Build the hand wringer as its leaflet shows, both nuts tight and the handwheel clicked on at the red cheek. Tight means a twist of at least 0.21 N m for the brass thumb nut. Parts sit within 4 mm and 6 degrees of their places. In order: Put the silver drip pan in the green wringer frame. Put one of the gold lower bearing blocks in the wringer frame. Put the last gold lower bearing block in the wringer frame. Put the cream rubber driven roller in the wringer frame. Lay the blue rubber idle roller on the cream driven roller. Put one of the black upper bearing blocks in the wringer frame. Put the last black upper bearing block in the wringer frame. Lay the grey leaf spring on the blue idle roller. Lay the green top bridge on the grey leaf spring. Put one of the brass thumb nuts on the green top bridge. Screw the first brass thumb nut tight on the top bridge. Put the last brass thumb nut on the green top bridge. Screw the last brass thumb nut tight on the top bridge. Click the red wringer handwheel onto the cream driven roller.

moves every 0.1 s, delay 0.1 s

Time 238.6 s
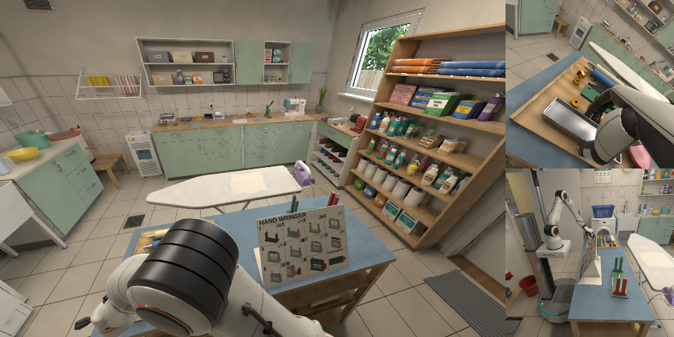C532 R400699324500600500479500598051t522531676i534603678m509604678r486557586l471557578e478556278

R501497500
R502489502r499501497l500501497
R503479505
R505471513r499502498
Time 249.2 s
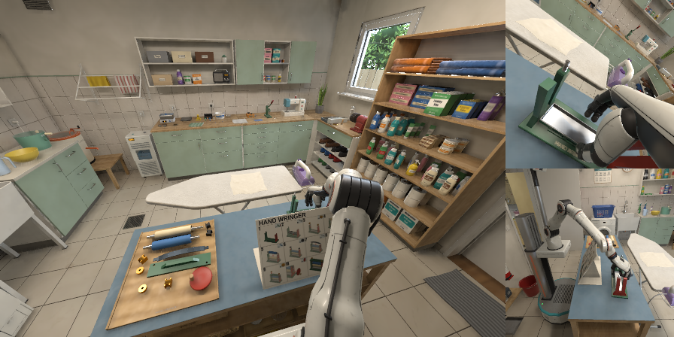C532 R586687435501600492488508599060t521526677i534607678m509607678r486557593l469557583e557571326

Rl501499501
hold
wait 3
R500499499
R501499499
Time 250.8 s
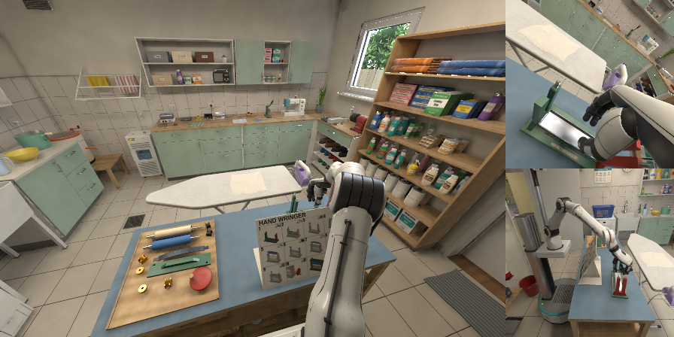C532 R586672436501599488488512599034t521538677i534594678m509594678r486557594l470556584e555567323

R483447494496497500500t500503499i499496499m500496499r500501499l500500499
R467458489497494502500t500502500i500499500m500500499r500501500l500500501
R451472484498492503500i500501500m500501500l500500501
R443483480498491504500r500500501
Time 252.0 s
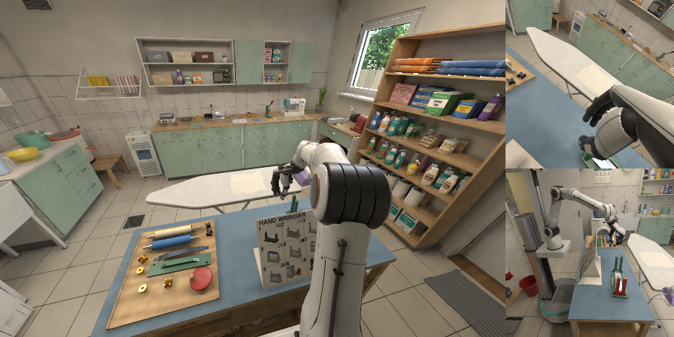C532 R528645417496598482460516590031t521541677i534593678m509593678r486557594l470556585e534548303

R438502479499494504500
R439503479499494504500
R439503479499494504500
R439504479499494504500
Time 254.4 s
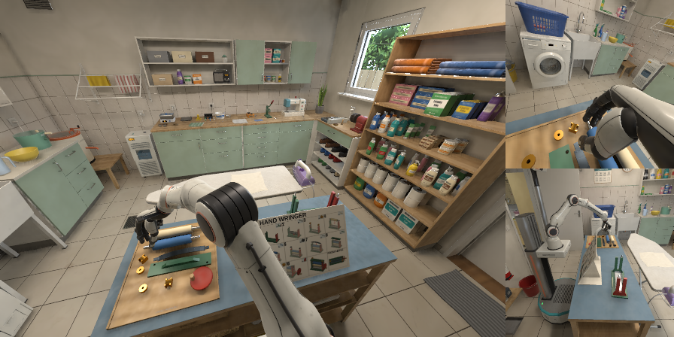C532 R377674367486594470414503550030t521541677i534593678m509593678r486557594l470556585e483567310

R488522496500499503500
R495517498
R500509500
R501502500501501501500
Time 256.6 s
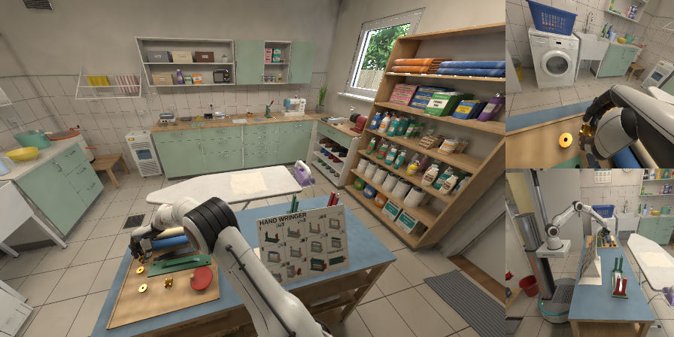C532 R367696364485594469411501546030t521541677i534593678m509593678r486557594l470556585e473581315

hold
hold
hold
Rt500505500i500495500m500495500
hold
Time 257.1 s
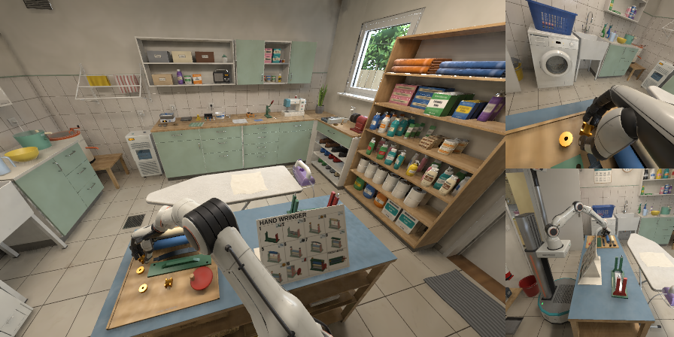C532 R366698364485594469411501546030t521541677i534593678m509593678r486557594l470556585e473582316

Rt500505500i500495500m500495500
Rt500504500i500494500m500494500
Rt500503499i500498499m500498499r500500499l501500499
Rt500508498i499497499m500497498r500500497l501500497
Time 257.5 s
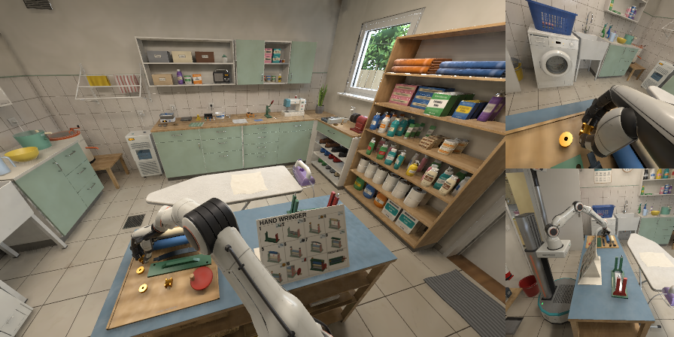C532 R366698364485594469411501546021t522545677i534587679m509587679r486557594l470556585e473582316

Rt501515496i499495498m499495497r500500496l501500496
Rt501515495i499494498m499494497r500500496l501501496
R502493500t501515496i499492498m499492498r500500496l501501496
R504483500m500492497r500500496l501501496
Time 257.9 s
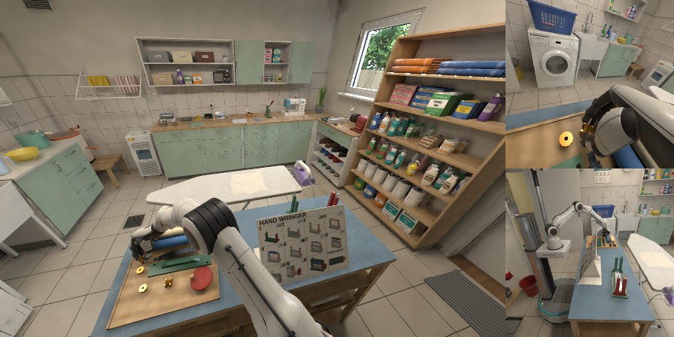C532 R367698364485594469411501546019t521547676i534587678m509587678r486557590l470556580e473582316

R511473502500503500500r500501496
R521469504500508500500r500501496l500501497
R533467508500513500500
R544467511500518500500r499501496l500501497
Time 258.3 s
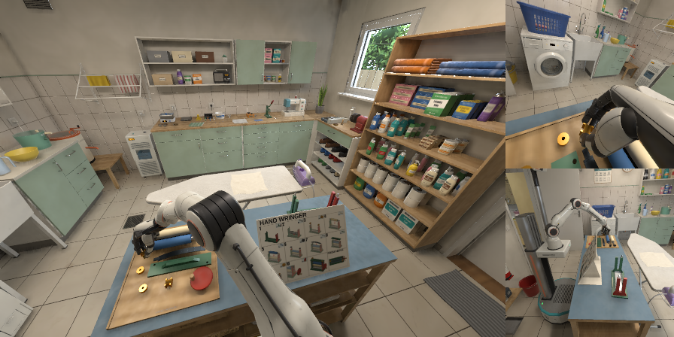C532 R371688365483594470414500551019t521546677i534586678m509587678r486558585l470557577e478574313

R551469513500520499500
R555472514500519499500r499501497l500501497
R557475515500518499500
R560478515500518499500r500502498l500501499
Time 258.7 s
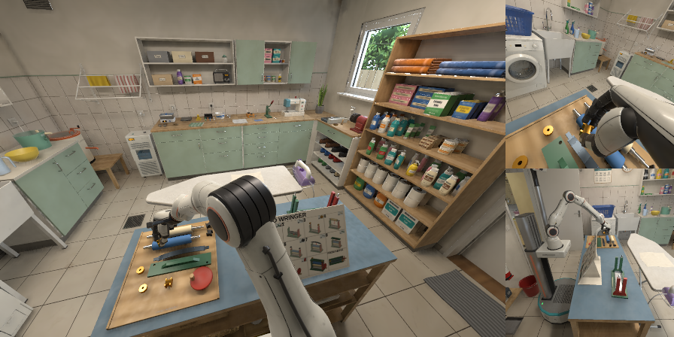C532 R393674372473594478435499576019t521546677i534586678m509587678r486559581l469559573e492557304

R560480515499517498500
R560482515499516498500
R561484516500515498500
R562485515500515499500
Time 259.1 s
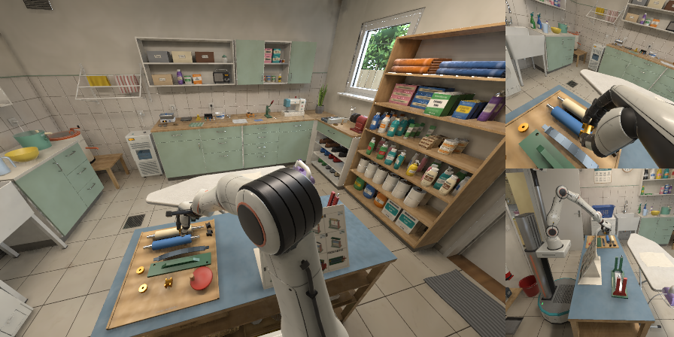C532 R418665380468594485456500590019t521546677i534586678m509587678r486560580l469559572e506548295

R562486516500515499500
R562487516500515498500
R561488516499514498500
R562489517499514499500
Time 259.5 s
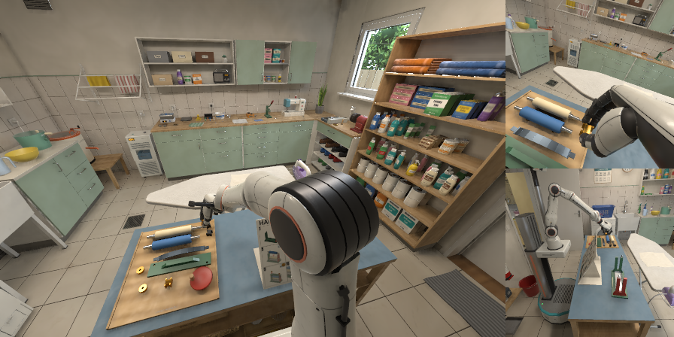C532 R443659387466594492478500598019t521546677i534586678m509587678r486560580l469559572e517543286

R563490517500514499500
R563490517500514498500
R562490517500514498500
R563492517500514498500
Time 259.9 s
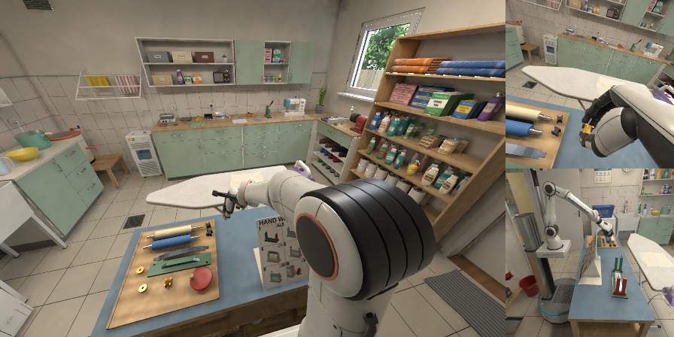C532 R469654395465594499499500600019t521546677i534586678m509587678r486560580l469559572e524541280

R563492517500514499500
R563492517500515499500t502515495r499501499
R562492517500515498500
R563493517500514498500
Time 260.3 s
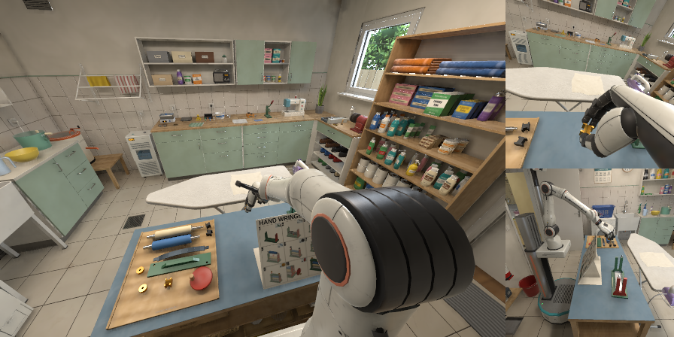C532 R494651402465593507520501598019t521546676i534587678m509587678r486560579l469559572e527540276

R563494517500514498500
R562495516500515498500
R562494517500515499500
R563495517500515499500
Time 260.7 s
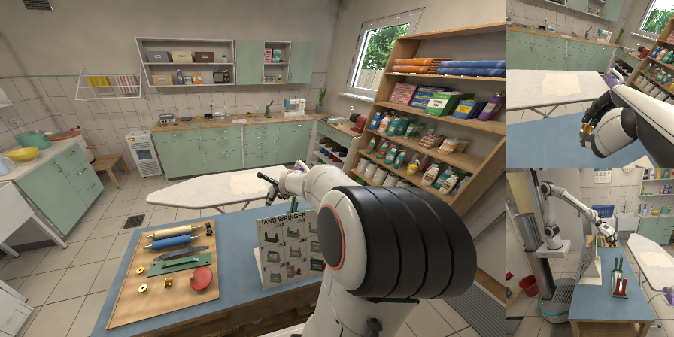C532 R517648409467594513538501593019t522546676i534587678m509587678r485561579l469560572e529540278

R563496517500515498500
R563496517500516498500
R562496517500516498500
R561497516500516498500
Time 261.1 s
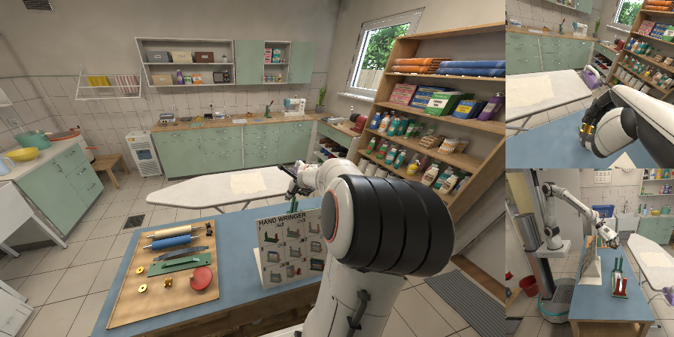C532 R546646418471594520560502580019t522546676i534587678m509587678r485561579l469560572e532541284

R562498516500517499500
R562499517500518499500
R562499517501518498500
R561500516501519498500
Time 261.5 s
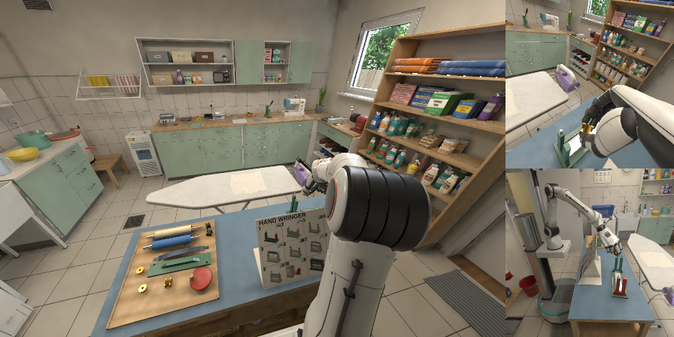C532 R573646426476594526577502563019t522546676i534587678m509587678r485561579l469560572e537544293

R560501516500520498500
R559503517500521498500
R555505516500521498500
R548507513500521498500
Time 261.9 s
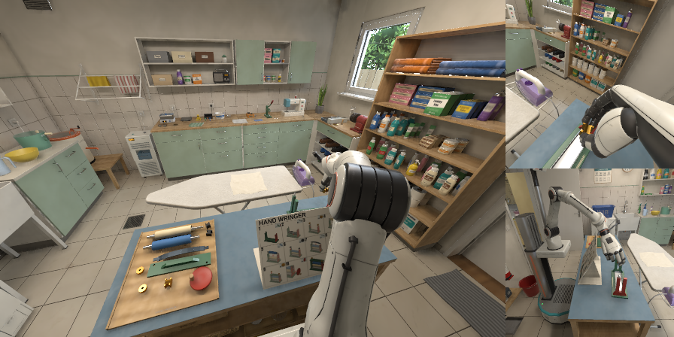C532 R598647433485594531592502539019t522546676i534587678m509587678r485561579l469560572e543550304

R540508511501519498500
R530510508501515498500
R521513505500510498500
R512514503
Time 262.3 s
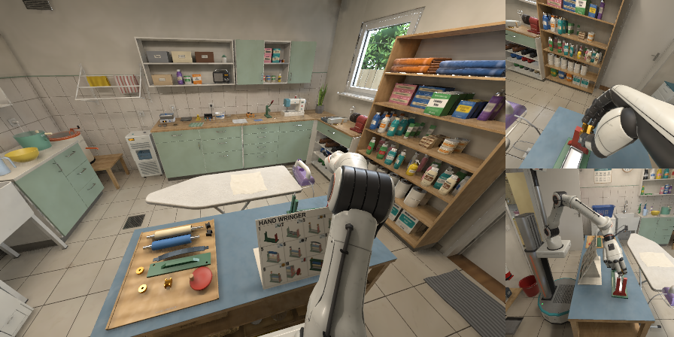C532 R614652438493594533599502515019t522547676i534587678m509587678r485561579l469560572e549558315

R505511501
hold
R500500499
hold
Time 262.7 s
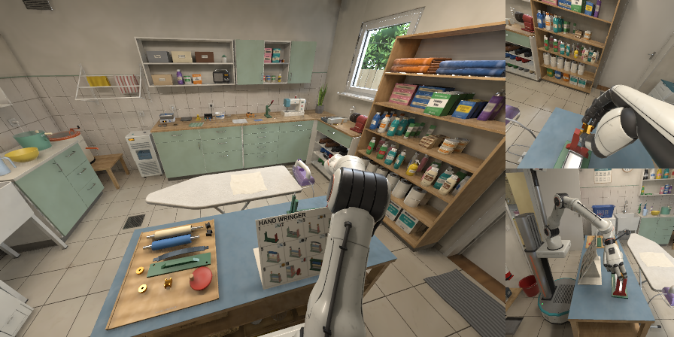C532 R616656439495594533599501513019t522546676i534587678m509587678r485561579l469560572e551561318

hold
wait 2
R498498498
R497498498
hold
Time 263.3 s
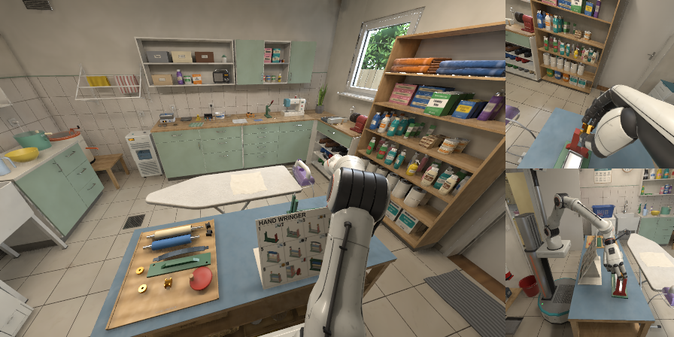C532 R616656439495594533599501513019t522546676i534587678m509587678r485561579l469560572e550561318

hold
hold
R502499499500501503500
R505501499500501509500
R507503499499501514500
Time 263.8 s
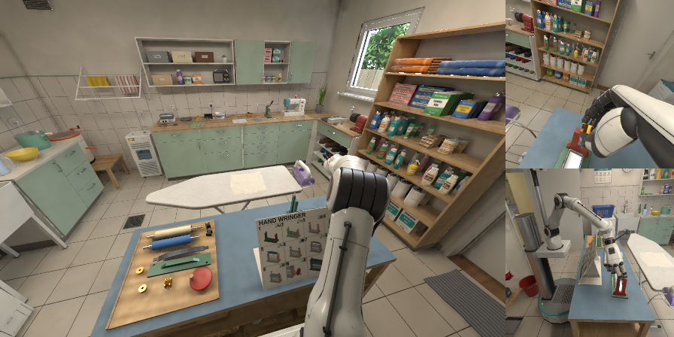C532 R616656439494594533599502513019t522546676i534587678m509587678r485561579l469560572e551561318

R507503499499501515500
R505502500499500513500t502514496i498492497
R503502499499499508500
R500501499
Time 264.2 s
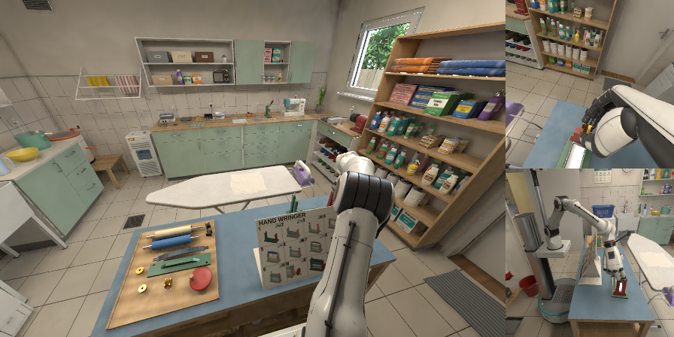C532 R618658439475592532597522511019t522546676i534587678m509587678r485561579l469560572e557565321

R497500498
R495499498501500498500
R494498498501500493500
R493498498502500487500
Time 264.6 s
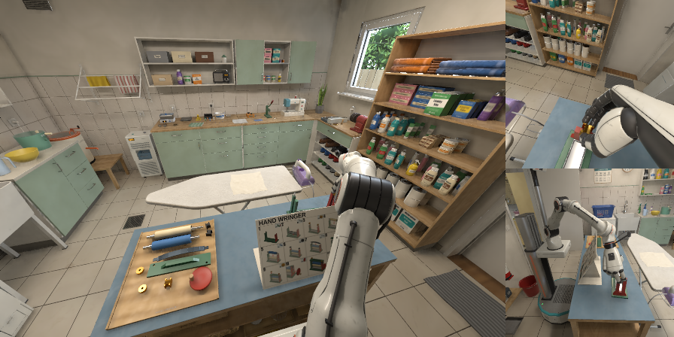C532 R617659439474591531596524512019t522546676i533587678m509587678r485561579l469560572e557566321

R492499498502501484500
R492499498502500485500
R495501499501500491500
R498502499
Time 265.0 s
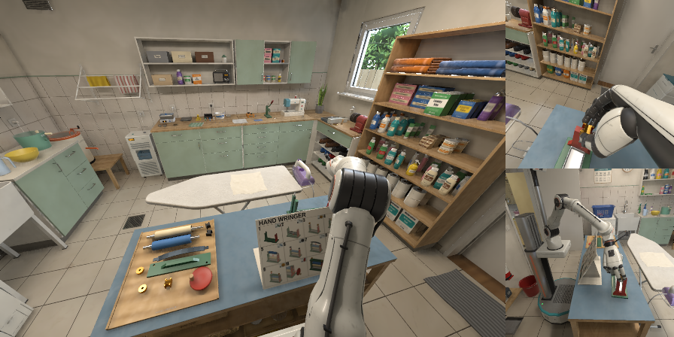C532 R616659439492594534599504512019t522546676i533587678m509587678r485561579l469560572e551561319

R500503499
R500503499
hold
hold
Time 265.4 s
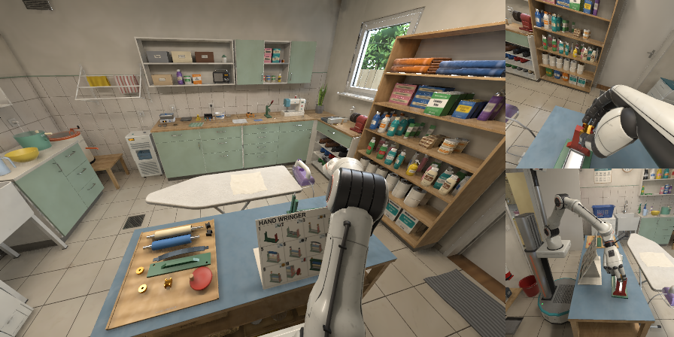C532 R616660439495594534599501512019t522546676i533587678m509587678r485561579l469560572e551562319

R500500499
R499505499
R499512498
R499518499
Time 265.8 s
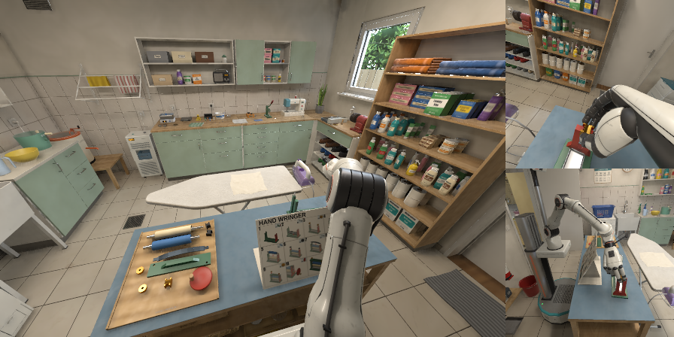C532 R616662439495594534599501512019t522546676i533587678m509587678r485561579l469560572e551562320

R500523499
R499528499
R499530498
R499528498
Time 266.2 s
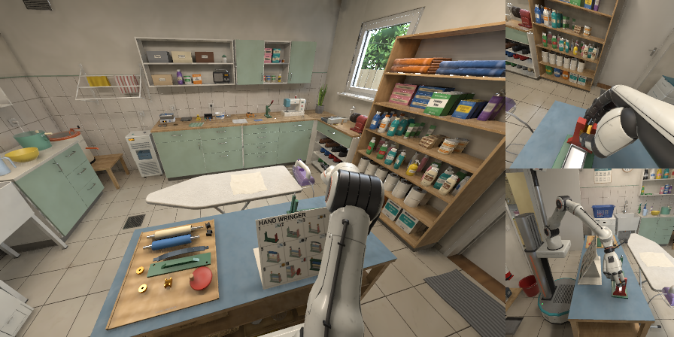C532 R616672439495594534599501512019t522546676i533587678m509587678r485561579l469560572e552565323

R500525499
R499521498
R499517499
R499512499
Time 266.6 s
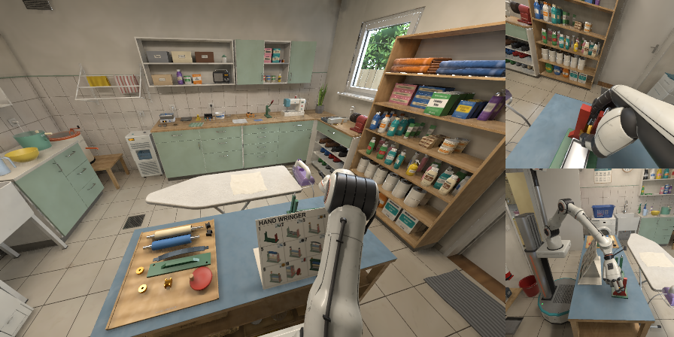C532 R616684439495594534599501512019t522546676i533587678m509587678r485561579l469560572e554570327

R499509499
hold
hold
hold
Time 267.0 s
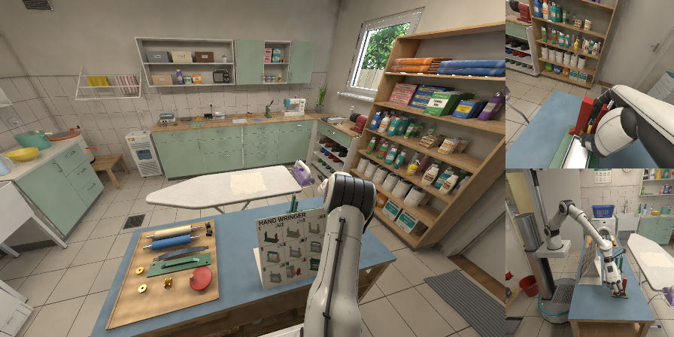C532 R616688439495594534599501512019t522546676i533586678m509587678r485561579l469560572e554572328

R499500499t501511497i500494498m500495498
Rt500504499i500498499m500498499
Rt500499500i500501500m500501500
Rt500499500i499501500m500501500
Rt500498500i499502500m500502500
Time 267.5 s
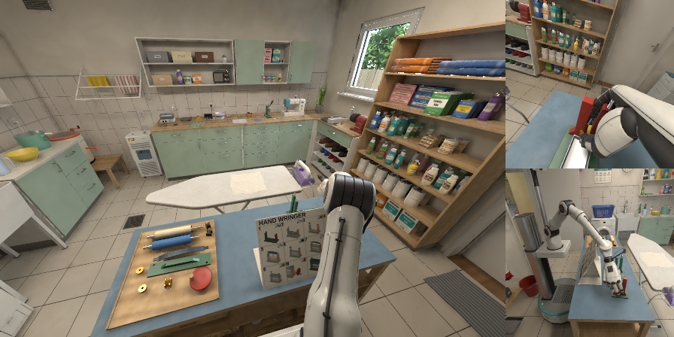C532 R616688439495594534599501512021t521545676i534588678m509588678r485561579l469560572e554572328

Rt500498500i500503500m500502500
Rt500497500i500504500m500503500
Ri500502500m500503500r500499502l500499502
Rt500498500i500501500r501496504l500500504
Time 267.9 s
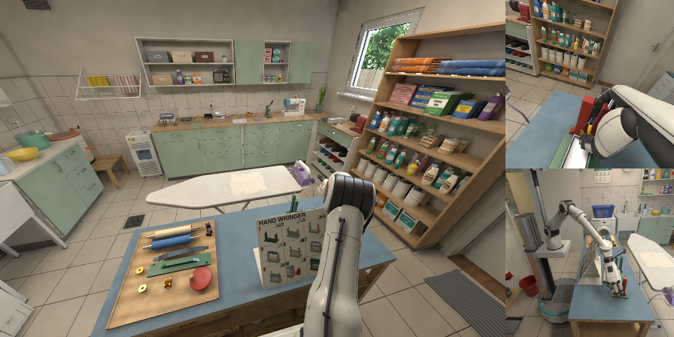C532 R616688439495594534599501512026t521543676i533591678m509590678r485561579l469560572e554572328

Rr500498508l500498505
R500497499i501501500r500499506l501497508
R500488499r500500504
R500477499r500500503l501500504
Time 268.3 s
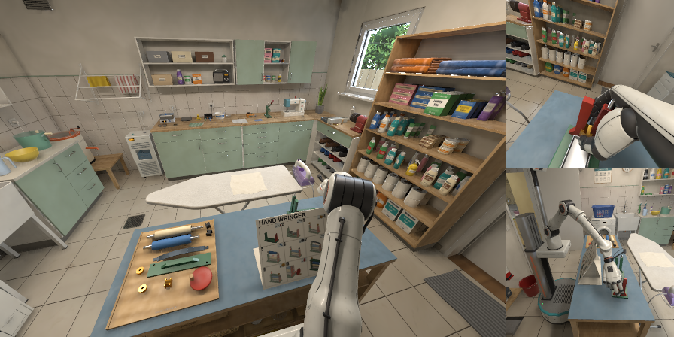C532 R616688439495594534599501512030t521541676i534592678m509592678r486558587l469556580e554572328

R499465498r500500503l501500503
R499457498r500500503
R500448499r500500503
R499442500r500500503
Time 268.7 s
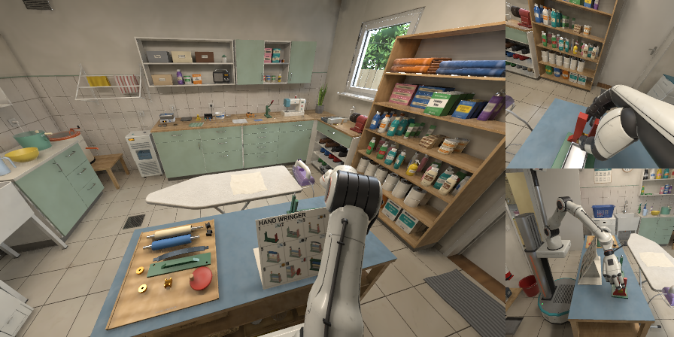C532 R616672438495594535599501512030t521541676i534593678m509592678r486558591l470556584e553566324

R491442501
R481447503
R462462503499499499500
R446478502
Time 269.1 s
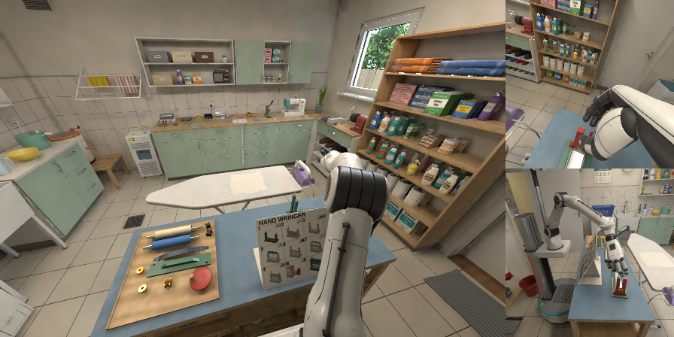C532 R612651439495594535599501512030t521541676i534593678m509592678r486558593l470556584e548559317

R437489499498499500500
R436493495
R437495491498498500500
R437496489
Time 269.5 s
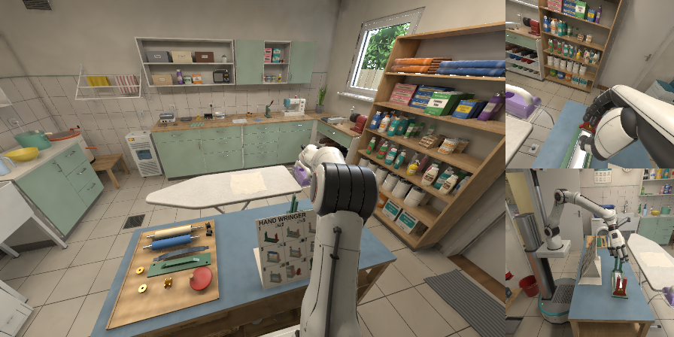C532 R585645439496594533599500513030t521541676i534593678m509592678r486558593l470556584e538554312

R437497487
R437499485498499501500
R437500483
R438501482498498501500
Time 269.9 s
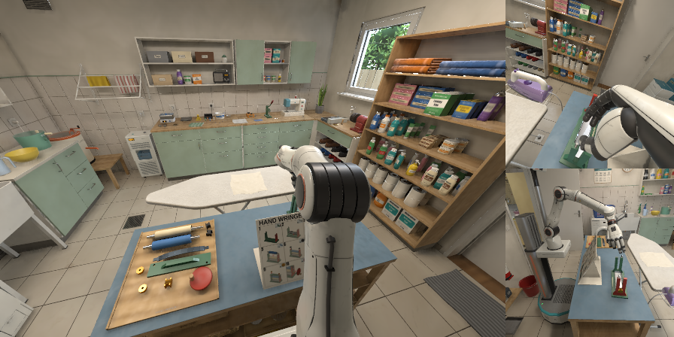C532 R558643433496595531599499514030t521541676i534593678m509592678r486558593l470556584e529550307

R440501481
R440502479498499501500
R440503478498499501500
R441504477498499501500
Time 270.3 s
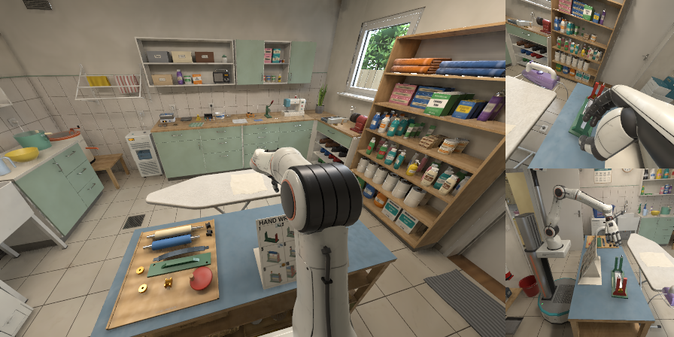C532 R532644425496595530599499515030t521541676i534593678m509592678r486558593l470556584e522547301

R441504475498499501500
R443504474498499501500
R443505473498498501500
R443506472
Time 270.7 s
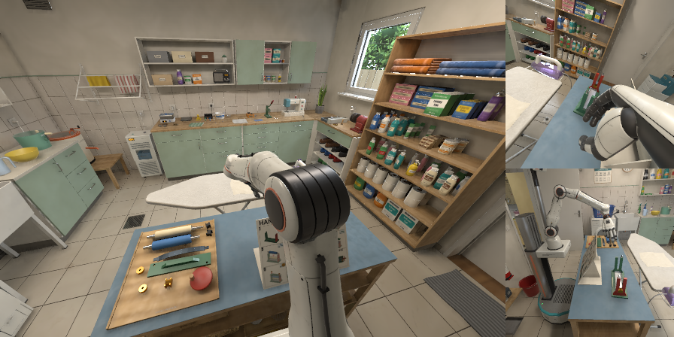C532 R507645414496596529599499516030t521541676i534593678m509592678r486558593l470556584e516547298

R444507471498499501500
R445508470
R446508469498499500500
R446508468
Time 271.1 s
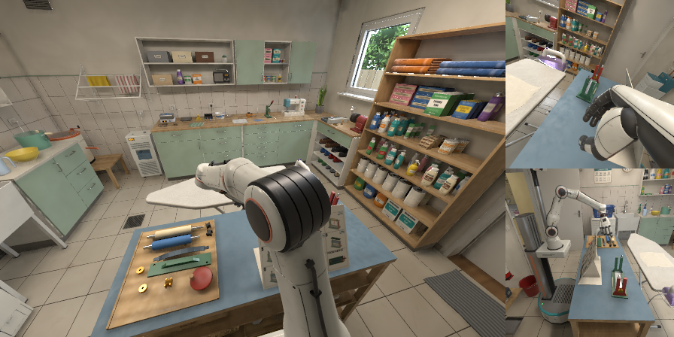C532 R483649402496596527599499517030t521541676i534593678m509592678r486558593l470556584e509547296

R446509467498499501500
R447510466498498501500
R449511464
R451512464498499501500
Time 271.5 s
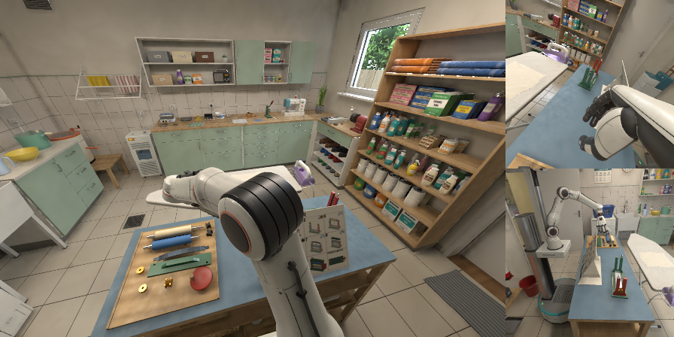C532 R460652387496597526598499519030t521541676i534593678m509592678r486558593l470556584e500549295

R451513463498499501500
R452513462
R453515460499499501500
R455516460498498501500
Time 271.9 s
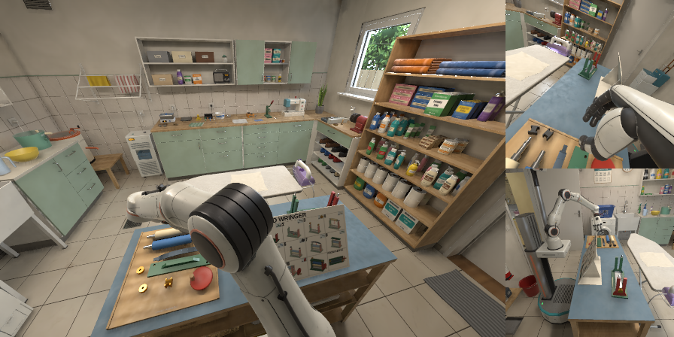C532 R439658371496597525598499519030t521541676i534593678m509592678r486558593l470556584e489554293

R456517459
R458519458498499501500
R460521457498499501500
R464522458498498501500
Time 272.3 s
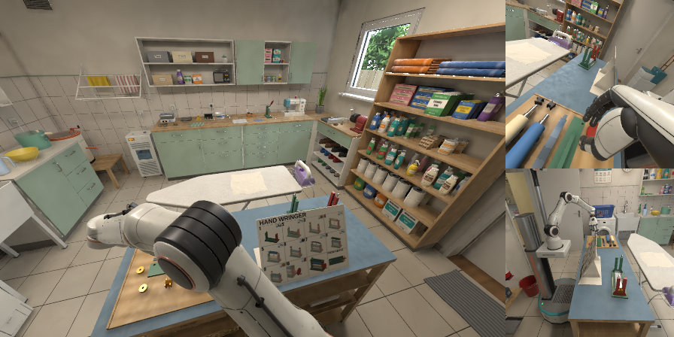C532 R420666353496597523598499521030t521541676i534593678m509592678r486558593l470556584e478560290

R470523460
R476524465498499501500
R484524472
R489523479499499501500
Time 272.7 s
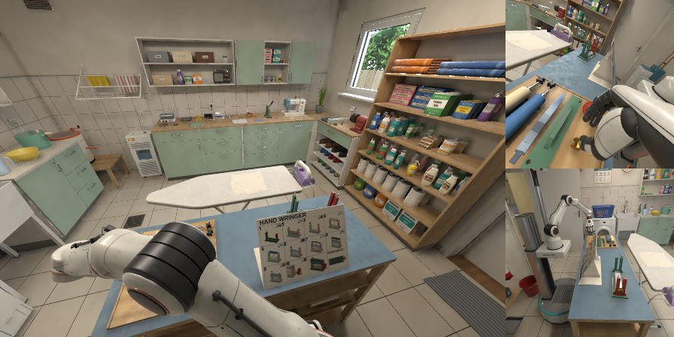C532 R407676337496598521598499522030t521541676i534593678m509592678r486558593l470556584e468567285

R495521487
R499517493
R501509498
R501502500
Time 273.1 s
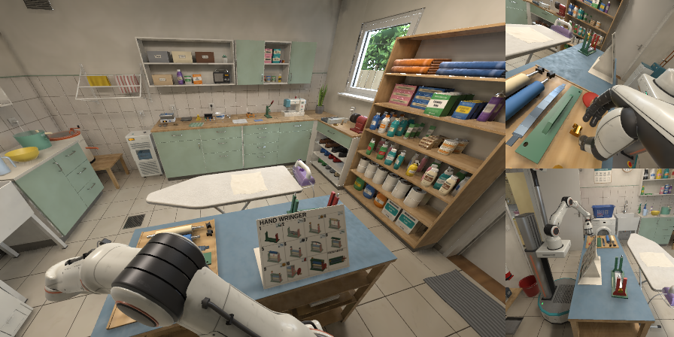C532 R405684332496598521597499523030t521541676i534593678m509592678r486558593l470556584e464571283

hold
hold
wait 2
R502500500
R503500500
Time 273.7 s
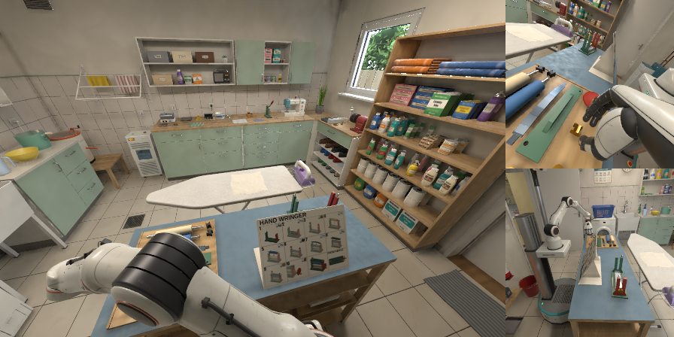C532 R405685333495598520597500523030t521541676i534593678m509592678r486558593l470556584e463571284

hold
hold
hold
R502503505500501500500
R504509510500502500500
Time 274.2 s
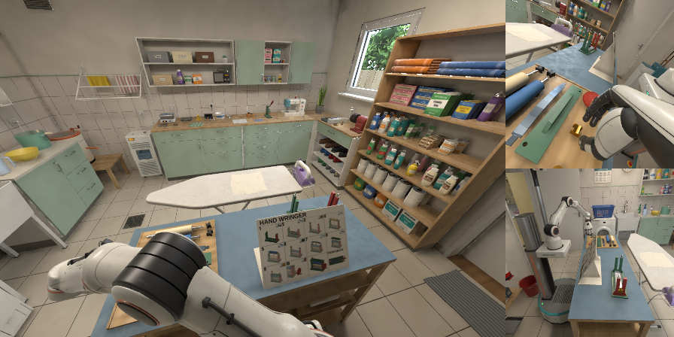C532 R405685333495598520597500523030t521541676i534593678m509592678r486558593l470556584e464571284

R505515512500502500500
R505518510500502500500
R503518506
R502516503500501501500
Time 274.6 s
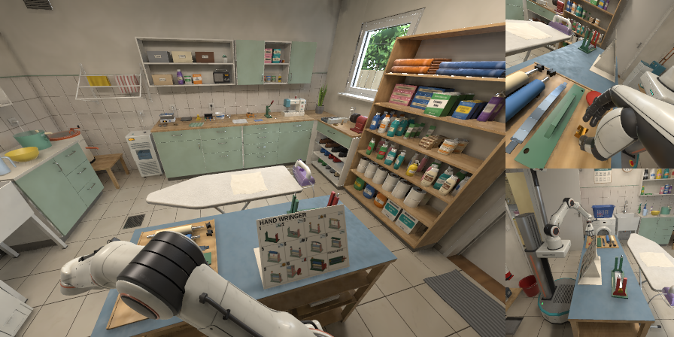C532 R407691337496598520598499520030t521541676i534593678m509592678r486558593l470556584e462574287

R501513501
R502510500
R501505499
hold
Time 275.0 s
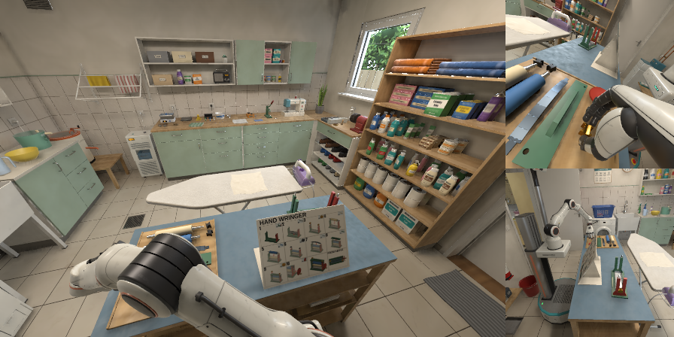C532 R407697338496598520598500519030t521541676i534593678m509592678r486558593l470556584e460577288

hold
hold
Rt500504500i500496500m500495500
hold
Rt500504500i500496500m500495500
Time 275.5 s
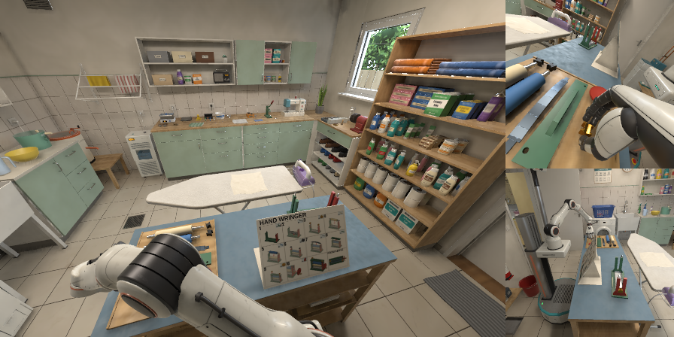C532 R407698338496598520598500519030t521541676i534593678m509592678r486558593l470556584e460578288

Rt500503500i500496500m500501500
Rt500499500i500496500
Rt500501500i499500500m500498500
Rt501507498i499498499m499494499r500500498l500500498
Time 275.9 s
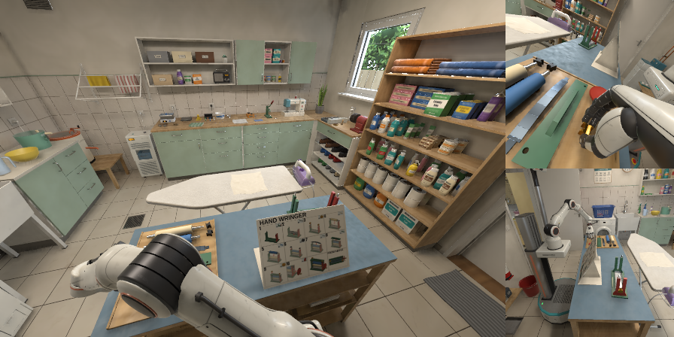C532 R407698338496598520598500519022t521544677i534588678m509589678r486558593l470556584e460578288

Rt501514496i499496498m499492497r500500496l501500496
R502493501t501514496i499494498r500500496l501501496
R503483502t501514496i499493498m500493497r500500496l501501496
R505472506r500500496l501501497
